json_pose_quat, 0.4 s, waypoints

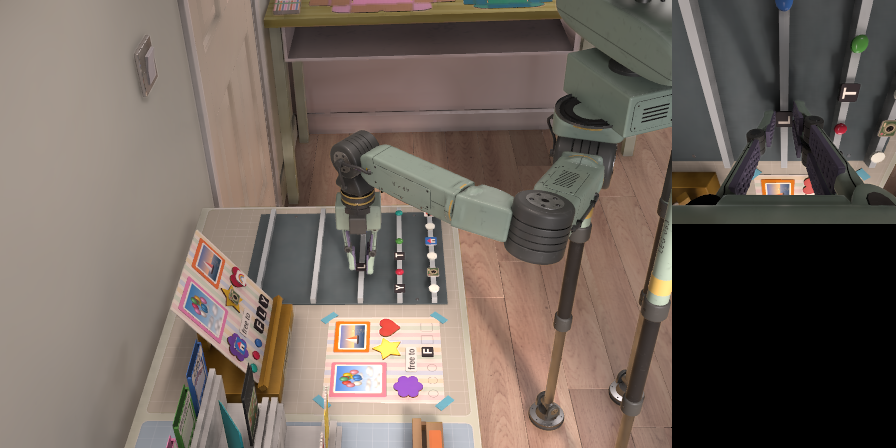R 667 -59 32, 0 0 -100, -93 38 0, 22. Base. Camera 1050 1100 1031, -22 -77 -60, -95 32 -6
{"arm": {"position": [0.667, -0.059, 0.032], "rotation": [0.002, 0.558, -0.830, 0.000], "gripper": 0.022}, "base": [0.000, 0.000, 0.000]}

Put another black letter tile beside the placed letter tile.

{"arm": {"position": [0.667, -0.059, 0.036], "gripper": 0.016}}
